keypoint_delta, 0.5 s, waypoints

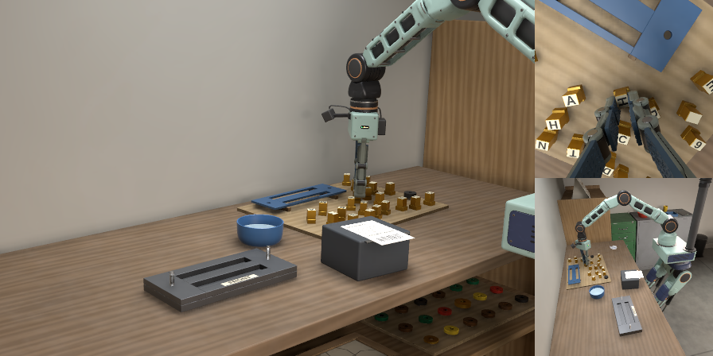R 226 452 1697, 0 100 0, 3 0 100, 14. Base. Camera 1298, 1 25 97, 100 -2 0

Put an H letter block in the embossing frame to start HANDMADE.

R491459486500500508499500494 B500500500
